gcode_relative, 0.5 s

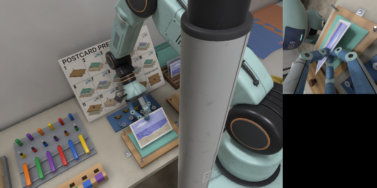R 300 150 883, -70 -8 -71, 70 7 -71, 0, tips 0 -8 146, 5 4 146, -6 4 146. Base. Camera -150 318 1559, 63 -22 -75, -42 -90 -8

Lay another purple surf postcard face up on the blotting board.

G91 G1 X-10.5 Y-0.9 Z-24.4 A0.4 B-0.2 C-0.5 S0.0
